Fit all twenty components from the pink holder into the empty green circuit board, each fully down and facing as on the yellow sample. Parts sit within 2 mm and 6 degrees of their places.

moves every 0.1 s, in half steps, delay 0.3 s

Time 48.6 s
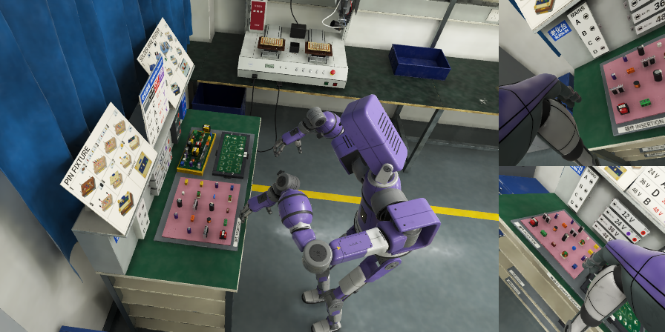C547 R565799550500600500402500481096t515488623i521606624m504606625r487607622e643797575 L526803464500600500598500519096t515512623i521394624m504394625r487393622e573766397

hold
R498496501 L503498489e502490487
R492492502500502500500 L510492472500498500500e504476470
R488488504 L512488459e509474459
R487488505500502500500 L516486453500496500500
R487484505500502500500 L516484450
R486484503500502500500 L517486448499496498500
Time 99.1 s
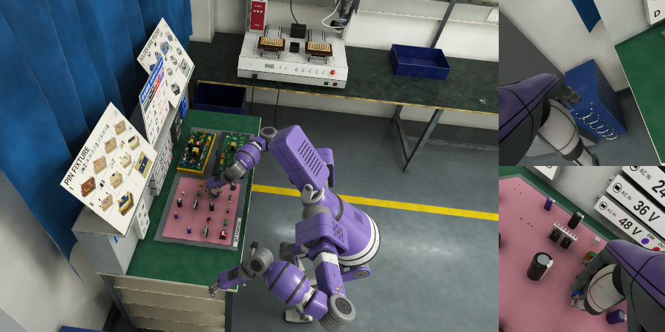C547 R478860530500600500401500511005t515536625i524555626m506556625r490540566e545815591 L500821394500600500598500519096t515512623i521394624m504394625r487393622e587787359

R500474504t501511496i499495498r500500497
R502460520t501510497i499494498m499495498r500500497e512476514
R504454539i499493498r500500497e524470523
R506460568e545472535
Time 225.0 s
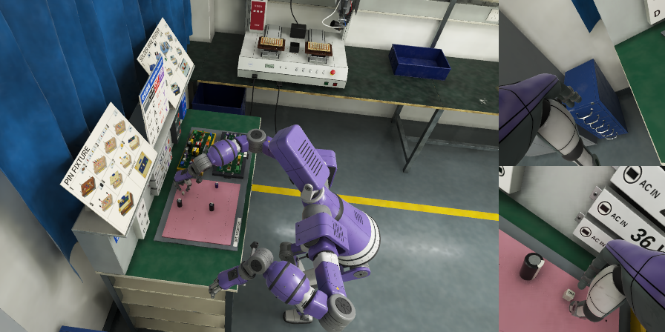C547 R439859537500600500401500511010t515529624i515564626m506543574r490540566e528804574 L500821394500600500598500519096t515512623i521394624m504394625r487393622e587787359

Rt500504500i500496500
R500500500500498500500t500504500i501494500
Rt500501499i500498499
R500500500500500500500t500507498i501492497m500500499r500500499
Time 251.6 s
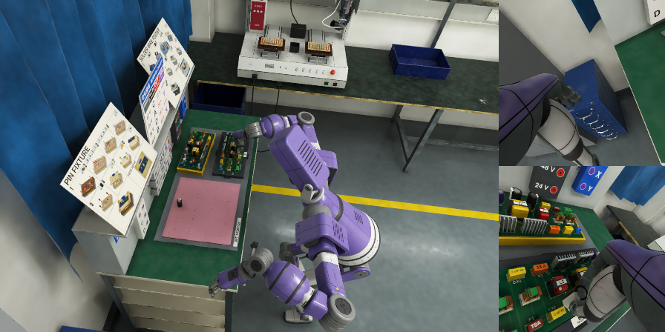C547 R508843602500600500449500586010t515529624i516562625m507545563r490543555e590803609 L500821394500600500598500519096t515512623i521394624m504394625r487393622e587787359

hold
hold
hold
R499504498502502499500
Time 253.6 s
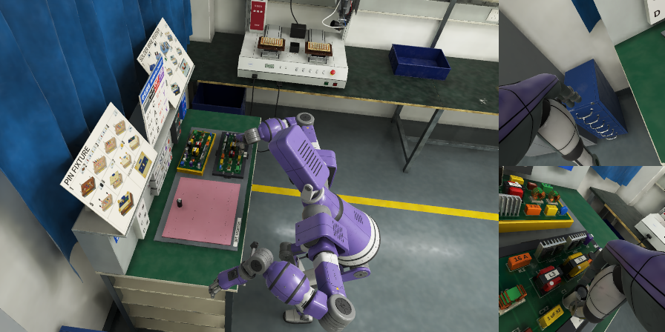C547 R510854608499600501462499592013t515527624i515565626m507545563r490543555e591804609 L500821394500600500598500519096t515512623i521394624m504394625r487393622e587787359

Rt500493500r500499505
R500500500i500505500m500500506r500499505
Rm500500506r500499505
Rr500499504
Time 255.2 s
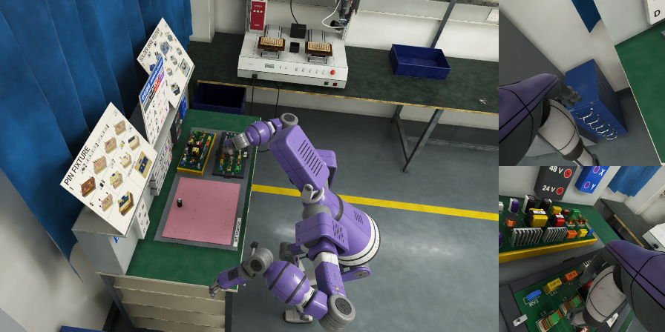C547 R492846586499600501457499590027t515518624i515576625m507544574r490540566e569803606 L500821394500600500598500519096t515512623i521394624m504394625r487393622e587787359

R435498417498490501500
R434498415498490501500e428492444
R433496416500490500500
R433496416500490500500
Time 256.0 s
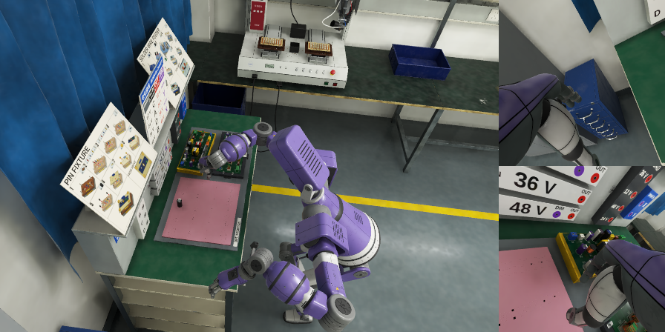C547 R464845550501600500445500584027t515518624i515576625m507544574r490540566e535800583 L500821394500600500598500519096t515512623i521394624m504394625r487393622e587787359

R435498417501494502500
R441506427498494501500
R449512437498494501500
R465522458
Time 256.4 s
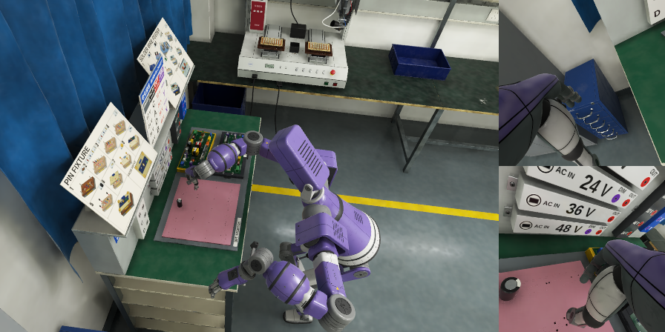C547 R450844533500600500441500581027t515518624i515576625m507544574r490540566e523799565 L500821394500600500598500519096t515512623i521394624m504394625r487393622e587787359

R480526477
R492520493
hold
hold
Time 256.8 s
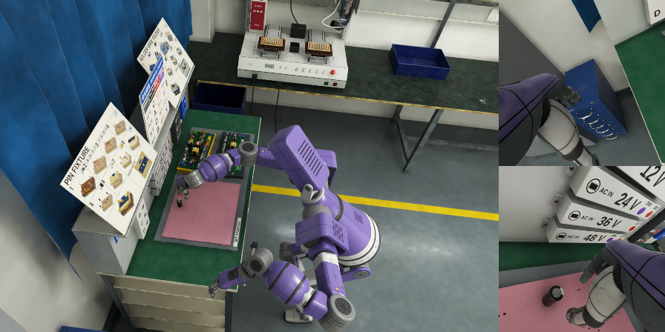C547 R441848521501600500439501579027t515518624i515576625m507544574r490540566e517801548 L500821394500600500598500519096t515512623i521394624m504394625r487393622e587787359

hold
hold
R488516491t500502501i500497500
R479534482500498500500t500504501i500495500
R480538481t500504500i500495500
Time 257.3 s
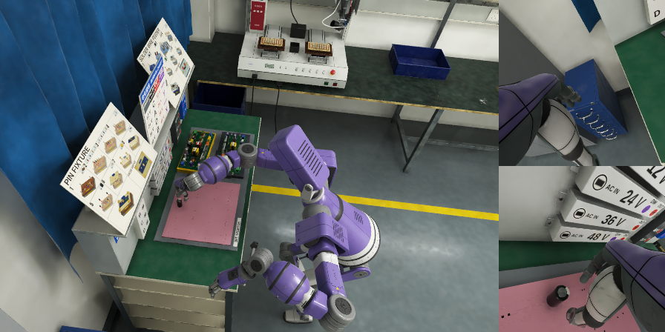C547 R440849520500600500439500579027t515518624i515576625m507544574r490540566e516802546 L500821394500600500598500519096t515512623i521394624m504394625r487393622e587787359

R488530491t500505500i500495500
R495516496t500505500i500495500
Ri500495500
Rt500505500i500495500
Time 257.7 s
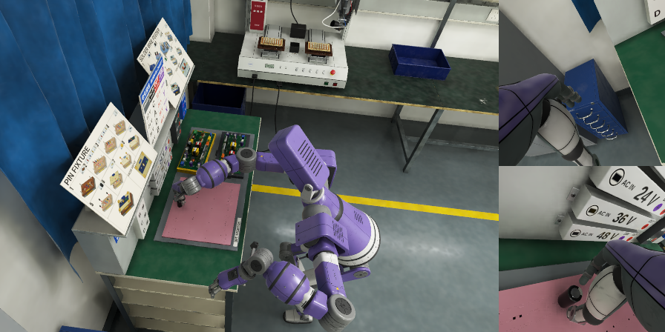C547 R437855518501600500438501578022t515521625i515572626m507544574r490540566e516805541 L500821394500600500598500519096t515512623i521394624m504394625r487393622e587787359

Rt500505500i500495500
Rt500505500i500494500
Rt500503499i500496499
Rt500509497i501490497m500500498r500500499
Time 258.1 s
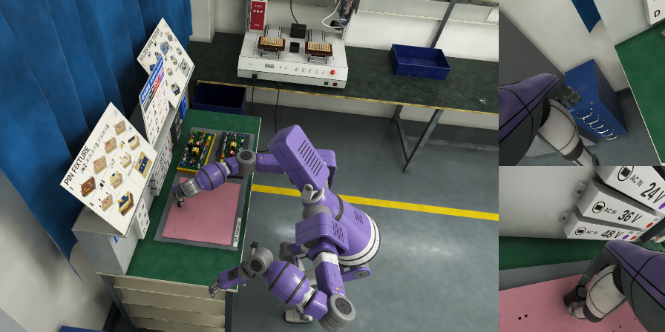C547 R436857517500600500438500578014t516526625i516566626m507544574r490540566e515806539 L500821394500600500598500519096t515512623i521394624m504394625r487393622e587787359

R500498500t501516495i502485495m500500497r500500497
R500488500t501518494i502484494m500500497
R500472500t501518495i503483494m500500497r500500497
R503450505m500500497r500500497e500468509
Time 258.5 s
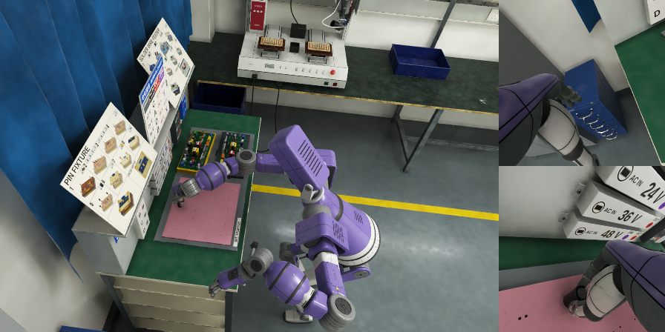C547 R436857517500600500438500578011t515528624i515563626m507544573r490540565e515806539 L500821394500600500598500519096t515512623i521394624m504394625r487393622e587787359

R511438515m500500497e505458525
R531444542t501516495i502485495m500500497r500500497e511470565
R550464568t501511497i501490497m500500497e525486603
R561482585500500500500t501509498i501491498m500500497r500501497e534492614
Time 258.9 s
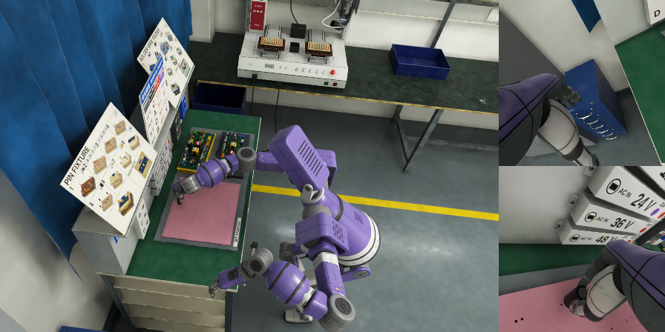C547 R437849518500600500438500578010t515529624i515563625m507544569r490540561e515803540 L500821394500600500598500519096t515512623i521394624m504394625r487393622e587787359

R565492587t501511497i502489497m500500497e544496611
R565498587t501512497i502487496m500500497e551500604
R566500589t501514496i502485495m500501498r500501499e556500597
R566500589t501516496i502484495
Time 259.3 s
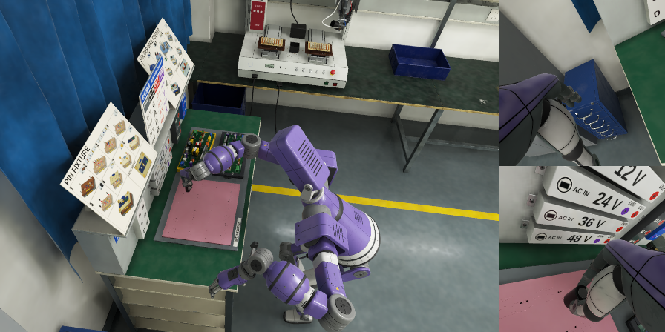C547 R447842532499600500438499578010t515529624i515564626m507544566r490541558e520798559 L500821395500600500598500519096t515512623i521394624m504394625r487393622e587787359

R567498591t502518495i503483494r499501499
R567498591m500500499
R565498587
R565498587r500501500
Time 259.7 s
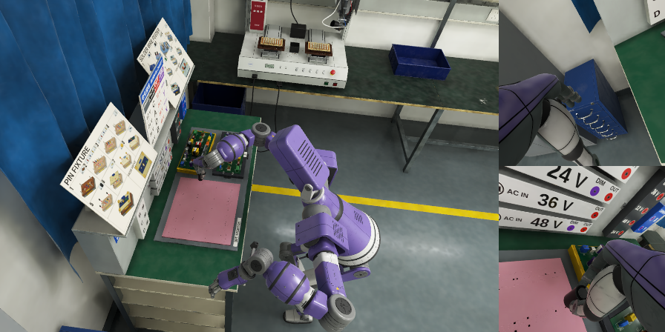C547 R461842551499600500438499578010t515529624i515563625m507545563r490542556e532799580 L500821394500600501598500519096t515512623i521394624m504394625r487393622e587787359

R567498591e589500560
R565500587e591496552
R566498589t501515496i502485496
R566498589t502517495i503484495
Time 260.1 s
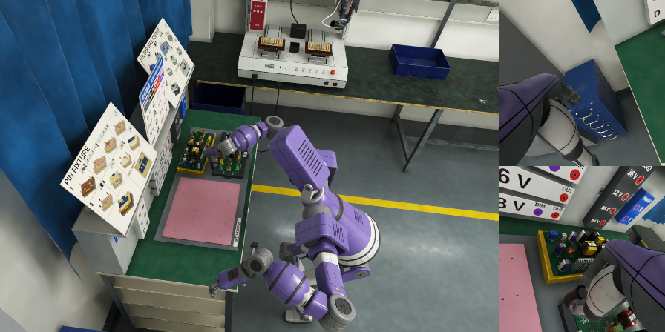C547 R475841570499600500438500578010t515529624i515563625m507545562r489543556e549800596 L500821394500600501598500519096t515512623i521394624m504394625r487393622e587787359

R567498591i503483494
R565498587
R566498589t501515496i501485495
R565498587t502517495i502484495
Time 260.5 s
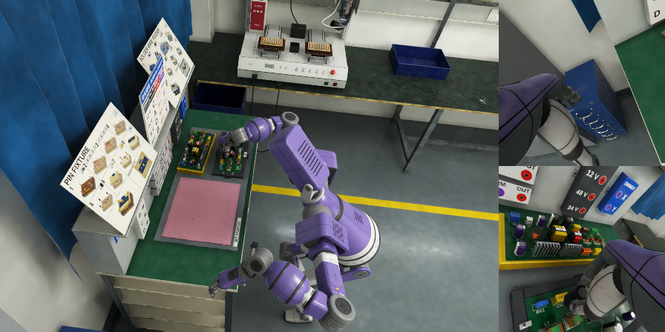C547 R489841589500600500438500578010t515529624i516564626m507545562r489543556e569801606 L500821394500600500598500519096t515512623i521394624m504394625r487393622e587787359

R564502586i502483494
R553522571
R540542555
R521548529
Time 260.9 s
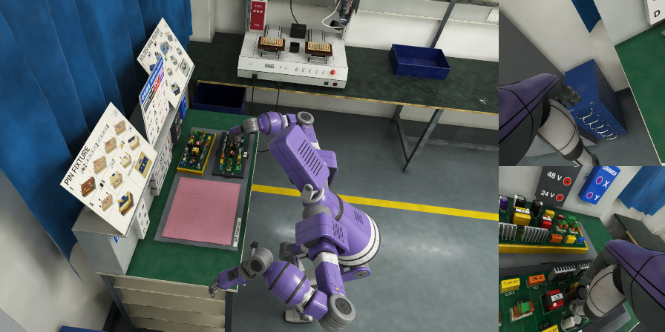C547 R503841608500600500438500578010t515529624i516563625m507545562r489543556e589802609 L500821394500600500598500519096t515512623i521394624m504394625r487393622e587787359

R506542510t501512497i502488497
R500526500t501508498i501492498
Rm500500501
hold
